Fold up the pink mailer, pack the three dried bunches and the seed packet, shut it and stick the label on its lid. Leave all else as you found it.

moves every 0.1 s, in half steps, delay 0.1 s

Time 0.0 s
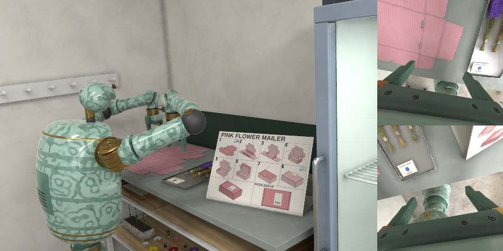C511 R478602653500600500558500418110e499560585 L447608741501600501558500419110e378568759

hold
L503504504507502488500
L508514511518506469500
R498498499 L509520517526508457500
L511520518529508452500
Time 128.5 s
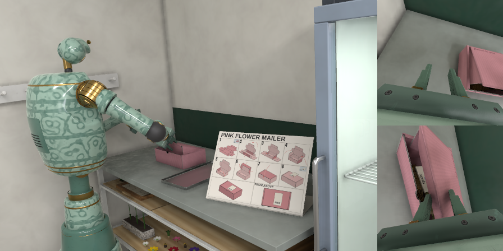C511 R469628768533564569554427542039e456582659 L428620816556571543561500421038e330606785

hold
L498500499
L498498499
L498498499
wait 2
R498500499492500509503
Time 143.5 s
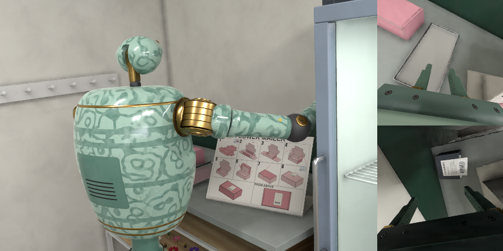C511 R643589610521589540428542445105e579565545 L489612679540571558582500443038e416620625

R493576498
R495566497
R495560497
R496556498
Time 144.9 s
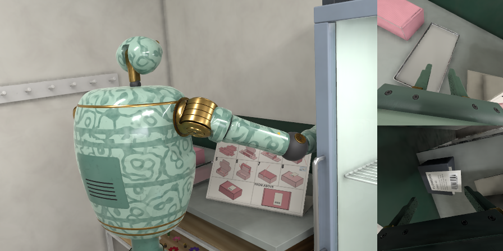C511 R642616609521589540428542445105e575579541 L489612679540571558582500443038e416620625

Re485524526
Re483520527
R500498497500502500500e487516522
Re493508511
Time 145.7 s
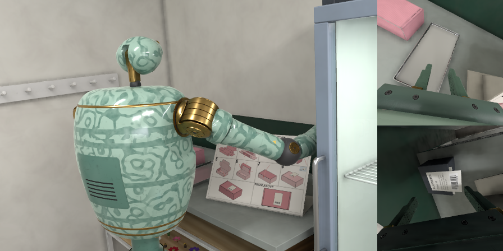C511 R642616609521589540427542446105e572584547 L489612679540571558582500443038e416620625

R502532499
R505564496
R505568496502500499500
R506552500503500495500
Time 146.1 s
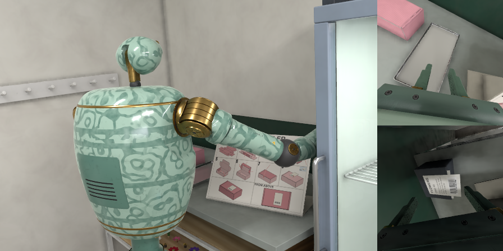C511 R642626609521589540427542446105e570586547 L489612679540571558582500443038e416620625

R508538506506500492500
R512530511508500491500
R517526511506502492500
R519520513506502492500
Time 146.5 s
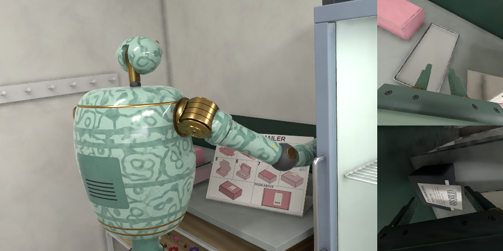C511 R645634610526586544430548447105e569588548 L489612679540571558582500443038e416620625

R511502509503500495500
R503484503
R500474500
R500474497
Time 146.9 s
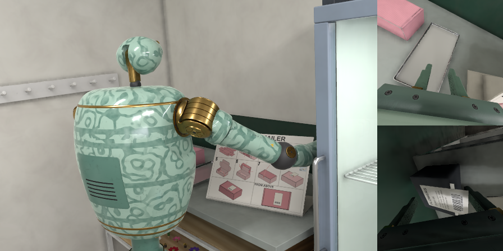C511 R647634612528584546431551449106e569587549 L489612679540571558582500443038e416620625

R499474498
R500474500
R503476503
R507478505
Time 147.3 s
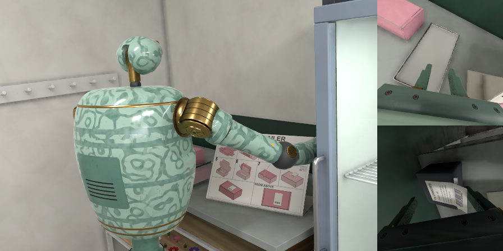C511 R647629612528584546431551449106e570587548 L489612679540571558582500443038e416620625

R509482508
R511484509
R507490505
hold
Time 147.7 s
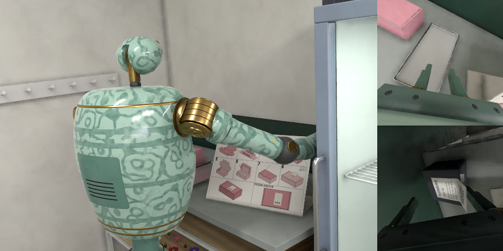C511 R649625614528584546431551449106e571583551 L489612679540571558582500443038e416620625

hold
R495504497497500503482
R492508494495500507465
R489510493494500508500
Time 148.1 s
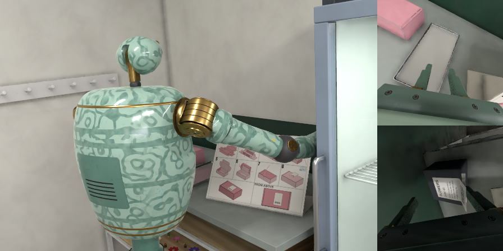C511 R648625613527585544430549448079e572582552 L489612679540571558582500443038e416620625

R488510492494500508482
R489508491494500508500
R489508491494500508483
R488508492494500508500
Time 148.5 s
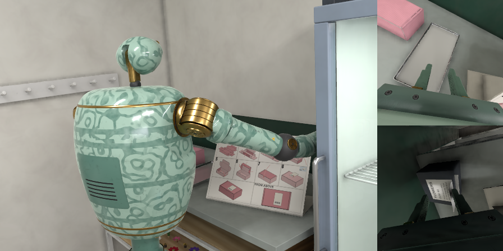C511 R646628611522589540427542446039e572581553 L489612679540571558582500443038e416620625

R488508492494500508483
R487506490
R485506489498500501481
R484506487
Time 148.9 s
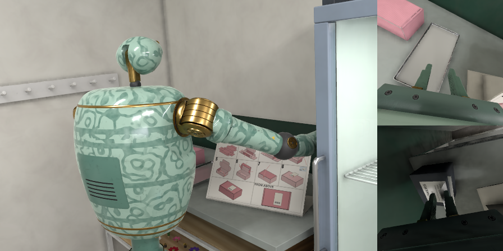C511 R643629610518591537426537445007e571583552 L489612679540571558582500443038e416620625

R489508491
R496508495
hold
hold
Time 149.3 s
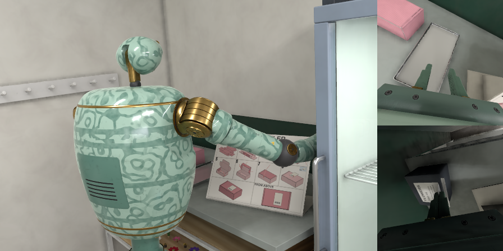C511 R642630608518591537426537444000e570585549 L489612679540571558582500443038e416620625

R500498500
R501484502
R504466502
R505456503
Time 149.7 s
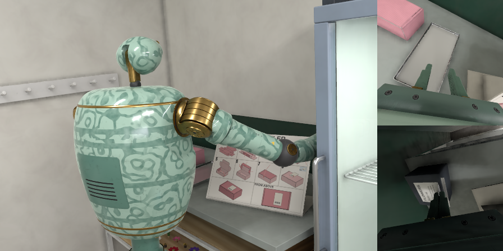C511 R642628608517591537425537444000e571584550 L489612679540571558582500443038e416620625

R504456505
R503452503
R503446503
R501442502
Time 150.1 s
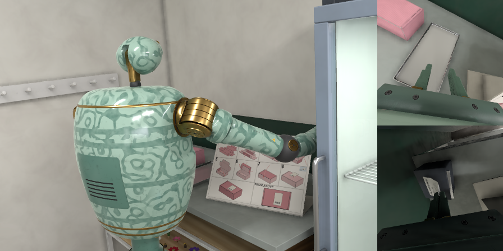C511 R643618609518591537425537445000e573580551 L489612679540571558582500443038e416620625

R500438503
R496434508502500499500
R492430512502500496500
R481430521506500492500
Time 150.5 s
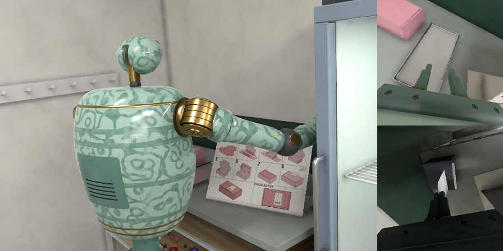C511 R642604610518591538426538445000e574576553 L489612679540571558582500443038e416620625

R473436527509500489500
R481460518506500492500
R494486508
hold
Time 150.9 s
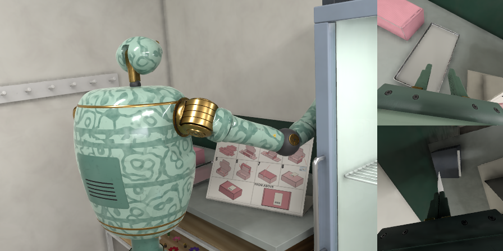C511 R638593615524588542428545447000e573577553 L489612679540571558582500443038e416620625

hold
R480454517511498491500
R460410536520498480500
R448400544522498476500
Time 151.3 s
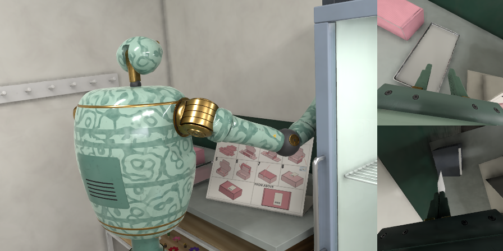C511 R636587617528584547431551449000e573579553 L489612679540571558582500443038e416620625

R440408547522496476500
R430428553523496475500
R416450562525494474500
R404466562522494474500
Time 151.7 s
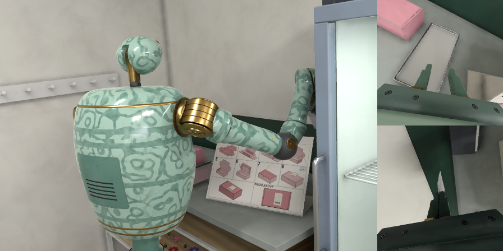C511 R624570627540570559442569457000e571582554 L489612679540571558582500443038e416620625

R397478560521494475500
R394484557520494478500
R394486555519494479500e464536517
R393486550516494479500e464532520
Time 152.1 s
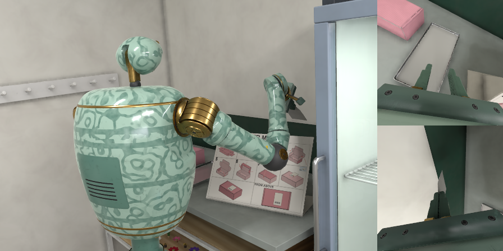C511 R599564642549549572461586468000e561594559 L489612679540571558582500443038e416620625

R389488546515494480500e459530526
R388490544514494483500e438538541
R388492541513496484500e424540546
R387494540511496485500e414538546
